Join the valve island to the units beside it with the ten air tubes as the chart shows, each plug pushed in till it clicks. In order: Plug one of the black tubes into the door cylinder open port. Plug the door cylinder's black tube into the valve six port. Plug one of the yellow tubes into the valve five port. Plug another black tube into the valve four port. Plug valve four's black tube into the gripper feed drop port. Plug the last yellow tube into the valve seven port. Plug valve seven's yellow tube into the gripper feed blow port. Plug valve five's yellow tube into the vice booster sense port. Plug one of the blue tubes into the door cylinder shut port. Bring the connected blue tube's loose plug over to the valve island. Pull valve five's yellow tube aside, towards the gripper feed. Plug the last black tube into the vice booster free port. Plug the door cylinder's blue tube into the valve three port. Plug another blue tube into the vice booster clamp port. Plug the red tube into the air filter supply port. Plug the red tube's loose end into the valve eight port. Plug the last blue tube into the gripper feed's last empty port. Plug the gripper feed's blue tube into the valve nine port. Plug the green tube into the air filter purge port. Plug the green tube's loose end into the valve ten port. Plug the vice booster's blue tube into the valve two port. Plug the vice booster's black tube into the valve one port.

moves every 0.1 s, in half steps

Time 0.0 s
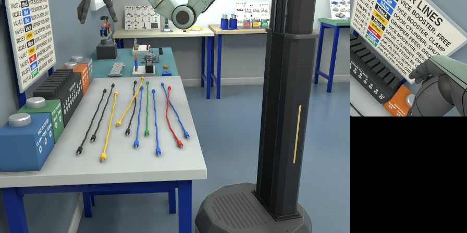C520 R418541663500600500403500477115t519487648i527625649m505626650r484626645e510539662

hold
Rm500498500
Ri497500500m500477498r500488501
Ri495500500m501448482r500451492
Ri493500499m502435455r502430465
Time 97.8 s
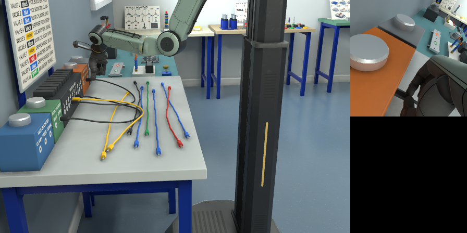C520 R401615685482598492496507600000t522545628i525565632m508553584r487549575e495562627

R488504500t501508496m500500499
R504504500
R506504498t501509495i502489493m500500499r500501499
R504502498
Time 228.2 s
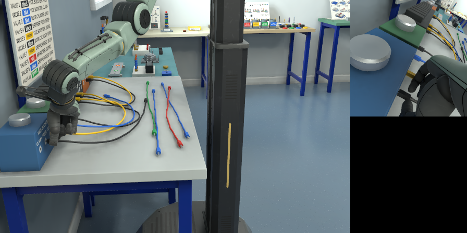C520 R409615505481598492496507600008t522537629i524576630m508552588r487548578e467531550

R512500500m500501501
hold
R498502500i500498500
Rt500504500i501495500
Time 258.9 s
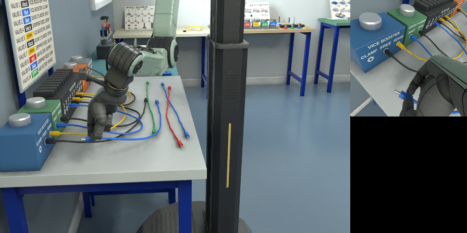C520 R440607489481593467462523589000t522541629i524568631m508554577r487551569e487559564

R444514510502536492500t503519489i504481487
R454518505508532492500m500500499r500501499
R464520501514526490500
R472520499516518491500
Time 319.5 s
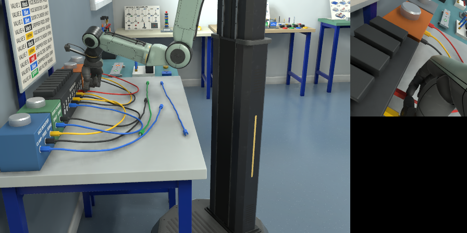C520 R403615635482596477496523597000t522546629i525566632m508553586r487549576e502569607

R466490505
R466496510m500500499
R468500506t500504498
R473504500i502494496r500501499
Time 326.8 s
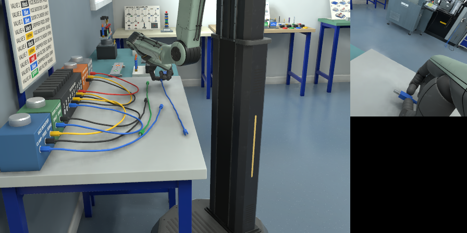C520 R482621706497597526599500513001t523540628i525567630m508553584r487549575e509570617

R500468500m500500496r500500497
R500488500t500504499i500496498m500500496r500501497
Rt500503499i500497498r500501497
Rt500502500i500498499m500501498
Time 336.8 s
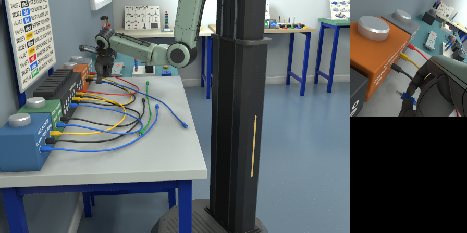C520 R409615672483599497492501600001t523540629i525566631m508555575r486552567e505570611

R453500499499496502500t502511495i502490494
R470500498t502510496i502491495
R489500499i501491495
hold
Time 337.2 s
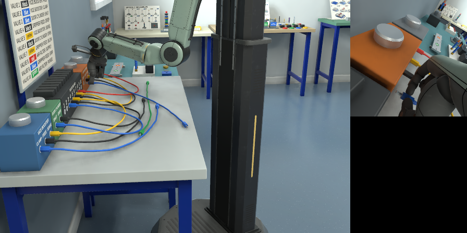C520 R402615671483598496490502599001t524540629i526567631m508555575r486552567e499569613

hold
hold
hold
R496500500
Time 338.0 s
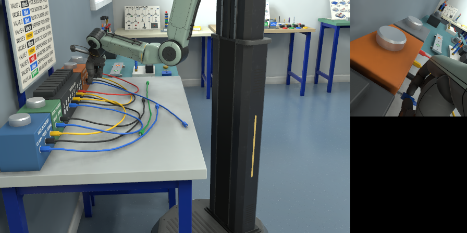C520 R400615671483598496490502599001t524540629i525566631m508555575r486552567e497568613

R487500498
Rt501511495i502490494
Rt502513494i503488493
Rt502515492i503486491
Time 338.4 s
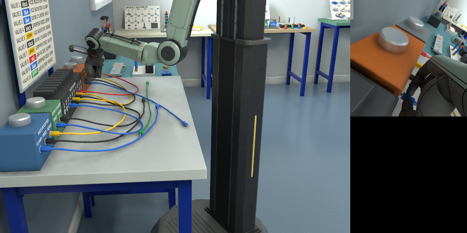C520 R399615671483598497490502599001t523540629i525567631m508555575r486552567e496568614

Rt503517491i503484490
R495498497t502518490i501482488
Rt503520489i503481487
hold
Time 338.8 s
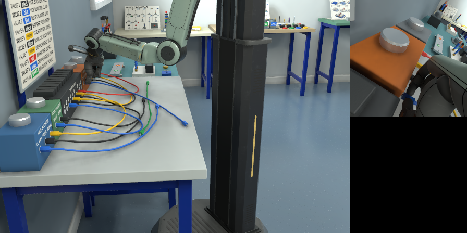C520 R399615671483598497490502599001t523541629i525567631m508555575r486552567e496568614

R498500499500498500500
R496500498
R494500499t503518490i503483488
R494500499t501509496i501492495
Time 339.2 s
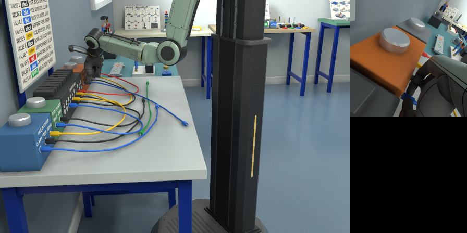C520 R398615671483598496489502599001t523541629i525567631m508555575r486552567e496568614

Rt500499500i500499500
Ri500501500
hold
Rt500499500i500502500
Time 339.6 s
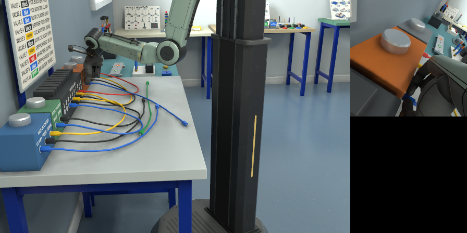C520 R398615671483598496489502599003t523539629i525568631m508555575r486552567e496568614

Rt501498500i500503500
Rt500494500i499507500m500499502r500499502
Ri499507500m500498507r501497506
Rt499498500m500498509r501497508
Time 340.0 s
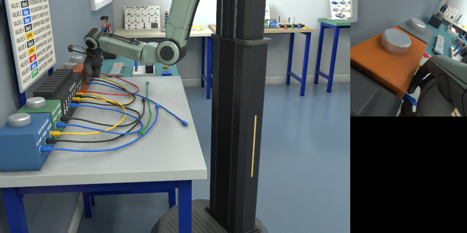C520 R398615671483598496489502599010t523535629i524574631m508553578r486551570e496568614

Rt499501500m500498509r501497508
R518502500501504503500t500503499i500500499m500500507r500499506
R539504502500510504500t500501499i500498499m500500505r500500504
R538504501499510502500t500504500i500495500m500501503
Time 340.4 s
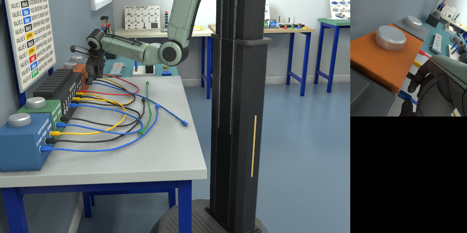C520 R402615671481598497493501600008t522536628i524575631m508552588r487548578e499569613

Rt500504500i500495500
R502500501500502500500i500495500
Rt500502500i501495500
Rt500502500i501495500
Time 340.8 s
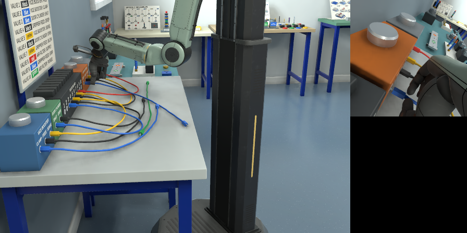C520 R404616672481598497495502600002t522540629i524570631m508552589r487549579e501569612

Rt500503500i501495500
Rt500504500i501495500
Rt500504500i500497500
Rt500505500i500497499
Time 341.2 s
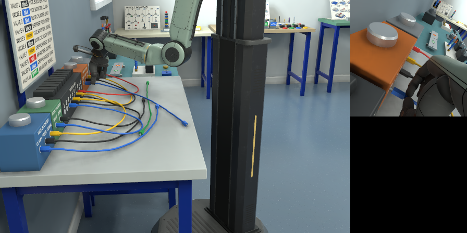C520 R404616672481598497495502600000t522543629i525564631m508553589r487549579e501569612

Rt500502499
Rt501504497i501495497m500500498r500500499
Rm500500497r500500498
R491498500r500500497
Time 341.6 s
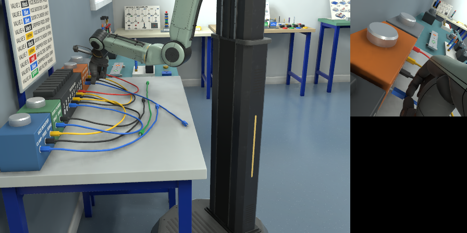C520 R404616672481598497495502600000t522544629i525563631m508553588r487549578e501569612

R479494498m500500498
R471492495
R466490492t501505498i501495497
R466490492i501494497m500500499r500500499
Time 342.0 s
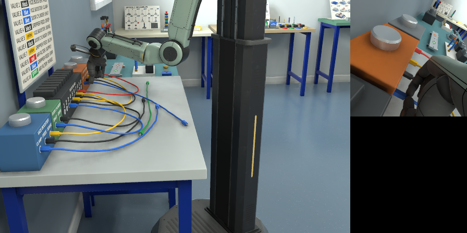C520 R402615671482598497496502600000t522544628i525564631m508553586r487549576e498568613

R469488495t501506498i501493497m500500498
R468490502i502492496r500500499
R467492508t501506497i502491495r500500499
R468498506t501507497m500500499
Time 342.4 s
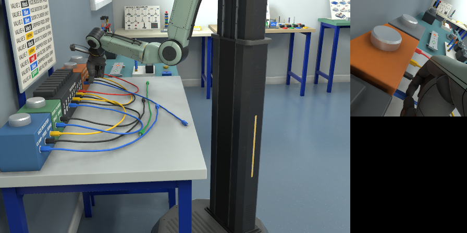C520 R402614671482598497496502600000t522545628i525564632m508553584r487549575e497568614

R471502503i502490494r500501498
R486504502t501509496m500500499
R502504501i502489494m500500499
R507504499
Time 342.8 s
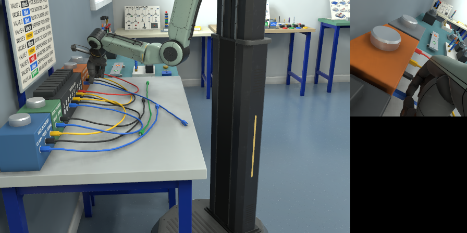C520 R402615671480598497495502600000t522544629i525564632m508553583r487550573e499568613

Rt501511495i502489493m500500498r500500499
Ri503488492
hold
R504502500t502512494i503487492r500500499
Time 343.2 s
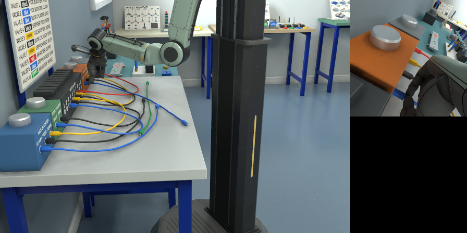C520 R402615671480598497495502600000t522544629i525563632m508553581r487550572e499568613

Rt501510495i502491493m500500501r500500501
Rt501503497i501500496m500499504r500499504
Rt500496499i499508498m499500506r500499506
Rt500494500i499510499m499500506r500499506
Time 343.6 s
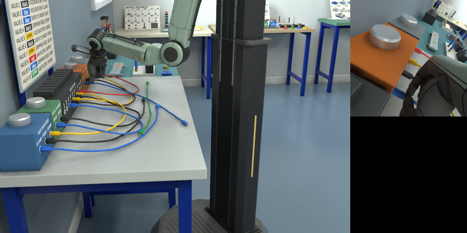C520 R403615671481598497495502600000t523544628i525565629m508552585r487549576e499569613

Rt499493501i498510501m500499504
Rt499497501i499505501m500500503
Rt500499500
hold
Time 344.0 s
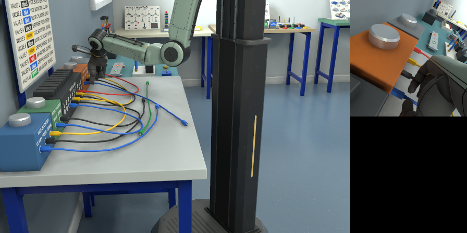C520 R403615672481598497495502600006t522538629i524575630m508552589r487549579e500569613

R507486499
R519464498i500499500
R531454487500488500500
R541456472500474500500t500499500i500501500
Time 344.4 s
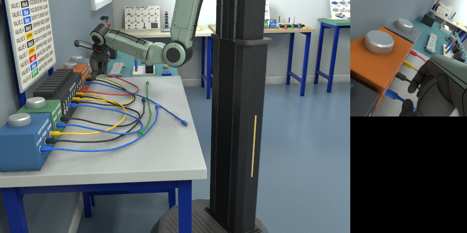C520 R405610671481598497494502600006t522538628i524574631m508552590r487549579e503569611

R542470452499466502500t500497500i500503500
R534484437497464501500
R525494428498462499500
R520500425498462499500
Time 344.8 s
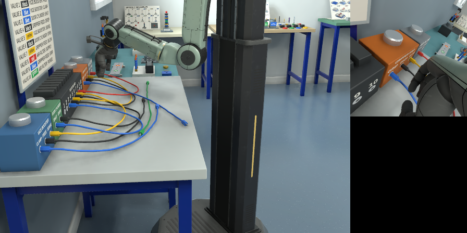C520 R414604657482598491465502594010t522536628i524577631m508552590r487549579e517571606

R519502427497464501500
R519500427497464501500
R520500425497462501500
R518502424497462501500
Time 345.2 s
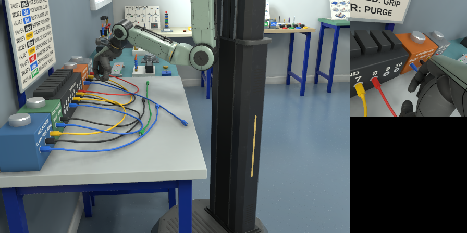C520 R419604641485598486441502581010t522535628i524577631m508552590r487549579e528570602

R510502427496464500500
R502502429496464500500
R495502430496462500500
R489500429496462500500
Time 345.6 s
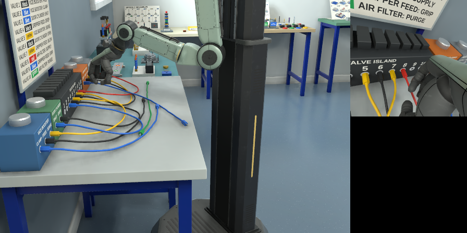C520 R420604625490598481421504561010t522535628i524577631m508552590r487549579e534570602

R490500428497464501500
R492502427498464499500
R496500424496462498500
R497500422496462500500
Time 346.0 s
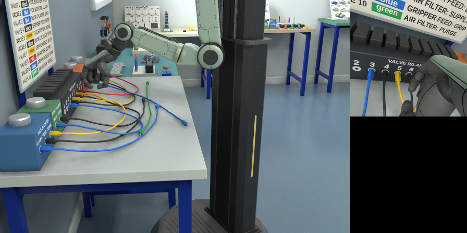C520 R419604609496598478407505537010t522535628i524577631m508552590r487549579e533570603

R502500420496464500500
R508500417496464498500
R515500418496462498500
R520502416496462498500
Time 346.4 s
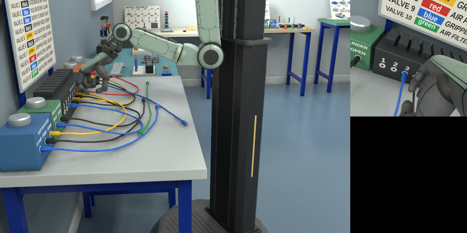C520 R420604593502597477401505514010t522535628i524577631m508552590r487549579e533570605

R524502416496464498500
R529502416496464498500
R535500417496462498500
R541500420496462498500
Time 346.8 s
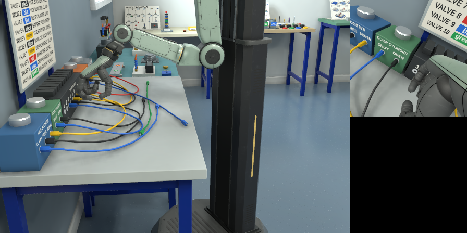C520 R427604573510597478402506482010t522535628i524577631m508552590r487549579e533570607

R546500422496464498500
R551502425496464498500
R549502430496464498500
R539500437498468499500
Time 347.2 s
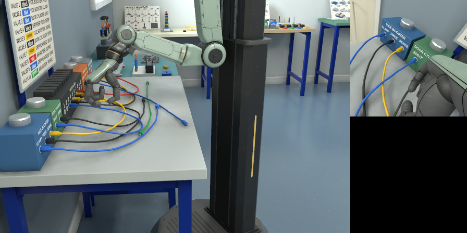C520 R438605557517597481410507456010t522535628i524577631m508552590r487549579e534570609

R528500445499478497500
R518500451499486497500
R510500467
R505500487
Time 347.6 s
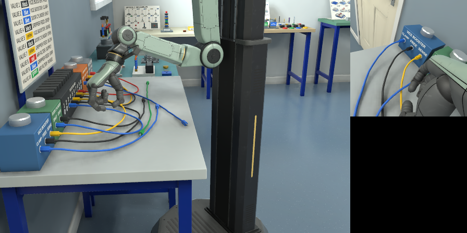C520 R443604546520597483416508446010t522535628i524577631m508552590r487549579e531570610

hold
R500500500
hold
B496500500
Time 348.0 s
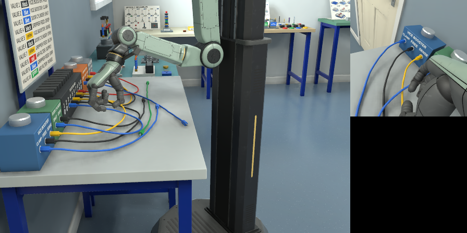C520 R443604546520596483416507446010t522535628i524577631m508552590r487549579e531570610

B488500500
B477500500
B467500500
B458500499
